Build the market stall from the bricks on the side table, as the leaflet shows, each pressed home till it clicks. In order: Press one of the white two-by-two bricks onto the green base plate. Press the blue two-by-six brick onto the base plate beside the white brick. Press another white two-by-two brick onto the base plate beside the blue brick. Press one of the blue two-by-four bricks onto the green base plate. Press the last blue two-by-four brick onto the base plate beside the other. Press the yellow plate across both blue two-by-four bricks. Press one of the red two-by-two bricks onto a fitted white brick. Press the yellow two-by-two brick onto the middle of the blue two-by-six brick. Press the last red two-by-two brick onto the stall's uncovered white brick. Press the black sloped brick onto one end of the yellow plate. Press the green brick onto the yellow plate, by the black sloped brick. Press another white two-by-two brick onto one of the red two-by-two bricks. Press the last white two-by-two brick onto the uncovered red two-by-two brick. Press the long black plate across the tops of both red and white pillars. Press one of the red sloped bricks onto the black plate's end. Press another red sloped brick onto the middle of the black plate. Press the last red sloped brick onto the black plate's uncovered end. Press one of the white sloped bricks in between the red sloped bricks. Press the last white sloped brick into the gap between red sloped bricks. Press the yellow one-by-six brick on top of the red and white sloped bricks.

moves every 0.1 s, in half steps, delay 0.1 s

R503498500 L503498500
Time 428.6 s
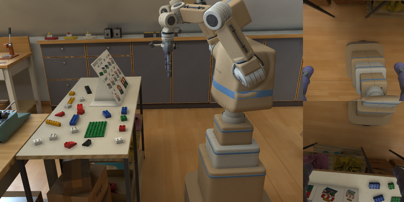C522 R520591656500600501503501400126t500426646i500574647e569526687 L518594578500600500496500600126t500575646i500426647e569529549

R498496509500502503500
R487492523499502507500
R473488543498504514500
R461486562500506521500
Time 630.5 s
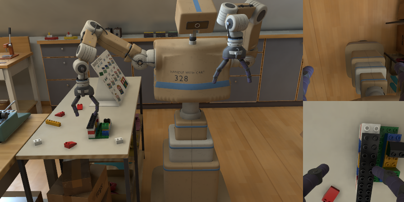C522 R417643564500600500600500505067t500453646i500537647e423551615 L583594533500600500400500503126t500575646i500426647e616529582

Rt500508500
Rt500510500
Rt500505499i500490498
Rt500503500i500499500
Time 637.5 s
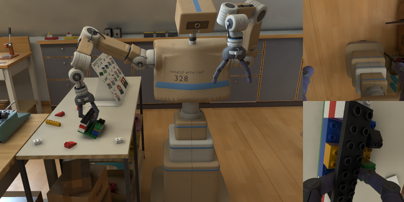C522 R423650557520598501598480503000t500492642i500505642e421557608 L583594533500600500400500503126t500575646i500426647e616529582

Rt500502499i500498499
Rt500515493i500480490
Rt500524487i500468480
Rt500519489i500474483
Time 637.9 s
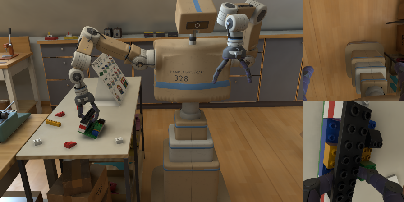C522 R423649557520598501598480503000t500492642i500505642e421557608 L583594533500600500400500503126t500575646i500426647e616529582

Rt500512494i500483490
Rt500505497i500491495
Rt500499500i500501500
Rt500493502i500509504
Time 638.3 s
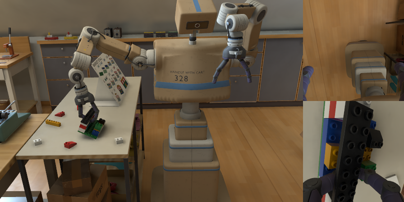C522 R423649557520598501598480503000t500492642i500504642e421557608 L583594533500600500400500503126t500575646i500426647e616529582

Rt500493502
Rt500499501i500502501
Rt500513495i500483491
Rt500523488i500469480
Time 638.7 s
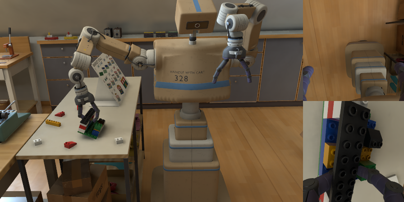C522 R423649557520598501598480503006t500488644i500510644e421557608 L583594533500600500400500503126t500575646i500426647e616529582

Rt500521489i500472482
Rt500513493i500482490
Rt500506496i500491495
Rt500500499i500499500
Rt500493502i500509504
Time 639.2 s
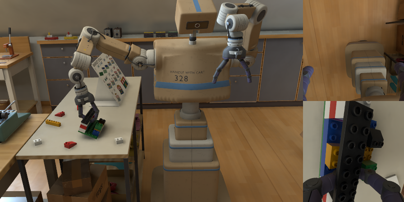C522 R423649557520598501598480503000t500493642i500504641e421557608 L583594533500600500400500503126t500575646i500426647e616529582

Ri500509504
Rt500499501i500503501
Rt500512494i500484491
Rt500523488i500470481
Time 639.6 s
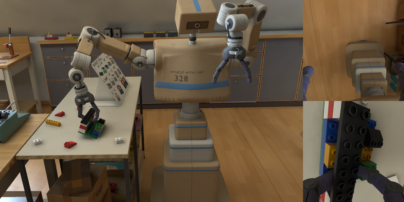C522 R423649557520598501598480503008t500487644i500511645e421557608 L583594533500600500400500503126t500575646i500426647e616529582

Rt500520489i500472482
Rt500513494i500482490
Rt500506497i500491496
Rt500499500i500499500
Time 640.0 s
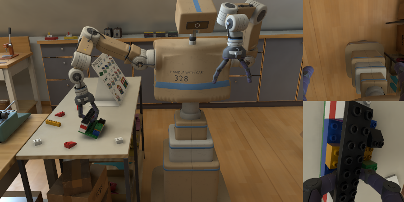C522 R423649557520598501598480503000t500493642i500504641e421557608 L583594533500600500400500503126t500575646i500426647e616529582

Rt500493503i500509504
Rt500493502
Rt500498501i500504502
Rt500510496i500487494
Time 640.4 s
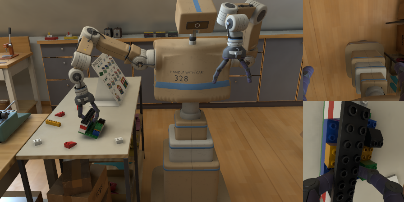C522 R423649557520598501598480503008t500486644i500511645e421557608 L583594533500600500400500503126t500575646i500426647e616529582

Rt500506498i500492496
R500498503t500487502i500513502
Rt500469504i500534505
R499498501t500468502i500535504
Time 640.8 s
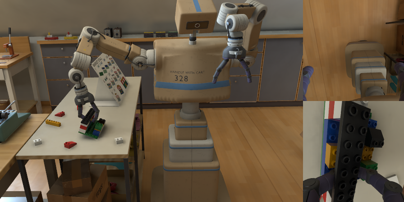C522 R423650557520598501598480503012t500483645i500512644e421557608 L583594533500600500400500503126t500575646i500426647e616529582

R499498501t500475499
R500498503t500489499
R500498503t500498500
R499498501t500504501i500501500
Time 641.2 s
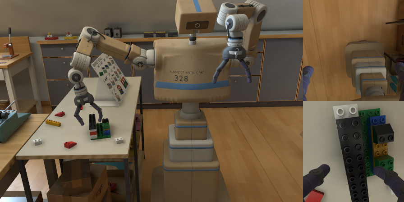C522 R422650557520598501598480503071t500454645i500541647e421558608 L583594533500600500400500503126t500575646i500426647e616529582

R499500501
Rt500503500i500499500
R499498504
R497498503t500501500
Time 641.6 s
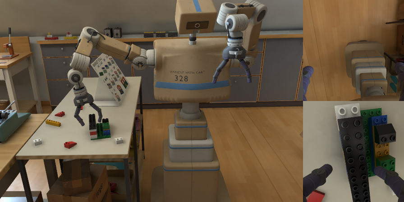C522 R422650557520598501598480503067t500458646i500542647e420558608 L583594533500600500400500503126t500575646i500426647e616529582

hold
R500498503
R500498503
R499498501
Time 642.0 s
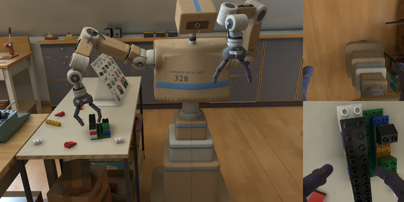C522 R421651557520598501598480503066t500459646i500541647e420558608 L583594533500600500400500503126t500575646i500426647e616529582

R499498501
R500498503
R500498503
R499498501
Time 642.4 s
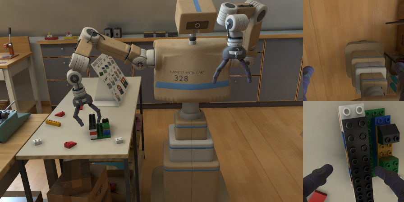C522 R421651557520598501598480503066t500459646i500541647e420558607 L583594533500600500400500503126t500575646i500426647e616529582

hold
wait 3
R502498504
hold
R502496504
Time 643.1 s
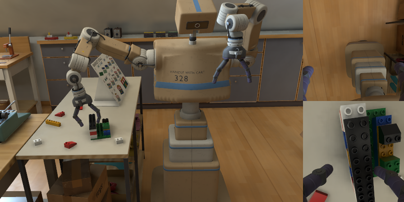C522 R420651557520598501598480503066t500459646i500541647e420558607 L583594533500600500400500503126t500575646i500426647e616529582

hold
hold
R504496498500496492500t500502500i500498500
R507494495502492483500t500503500i500495500
R507494495503490479500t500511499i500483498
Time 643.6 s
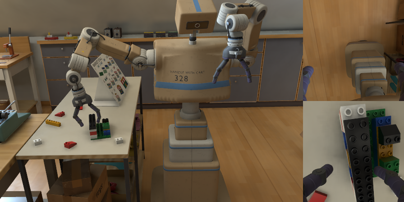C522 R420651557522598501598478504065t500459646i500541647e420559607 L583594533500600500400500503126t500575646i500426647e616529582

R508494494503490479500t500505499i500493499
R508494494502490480500t500499500i500502500
R507494495502490480500t500496501
R508494494502490480500
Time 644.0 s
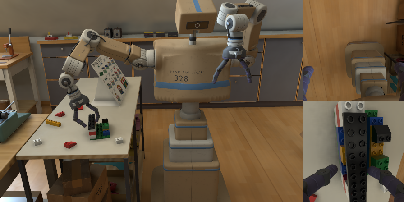C522 R422651556537593505592463510050t500465645i500532646e422560600 L583594533500600500400500503126t500575646i500426647e616529582

R508494494502492480500
R508496494503492479500
R507496495502490480500
R504496498499494489500
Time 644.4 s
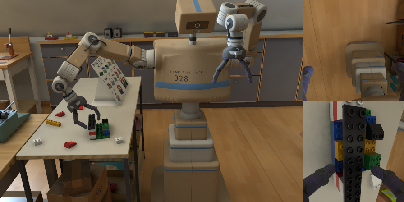C522 R424650554550586510584448515058t500462646i500537646e424563591 L583594533500600500400500503126t500575646i500426647e616529582

hold
hold
R503496503500500500500
hold
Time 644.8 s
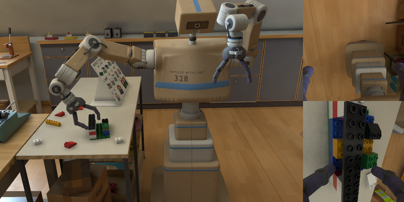C522 R424650553554583512581444518058t500462646i500537646e425565589 L583594533500600500400500503126t500575646i500426647e616529582

hold
R500498503500504500500t500506500i500494500
R499500501500506500500t500512500i500488500
R499500501t500512500i500488500
